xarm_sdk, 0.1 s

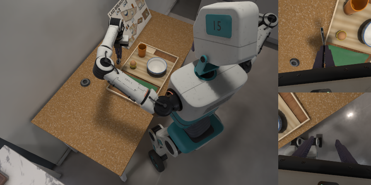R 350 -280 163, 0 0 -100, -15 -99 0, 80. L 547 213 151, 1 -1 -100, -56 -83 0, 5. Base. Camera -221 526 1116, 42 -26 -87, -50 -87 2
right.set_servo_cartesian([350.0, -280.3, 163.3, 179.9, -0.2, -8.5])
right.set_gripper_position(531)
left.set_servo_cartesian([547.2, 212.8, 151.5, 180.0, -0.6, -33.8])
left.set_gripper_position(33)
base.move(0.0, 0.0, 0.0)

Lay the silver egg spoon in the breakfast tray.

right.set_servo_cartesian([350.0, -280.3, 163.5, 179.9, -0.2, -8.5])
left.set_servo_cartesian([538.7, 164.5, 158.3, 179.8, -0.6, -49.1])
left.set_gripper_position(0)
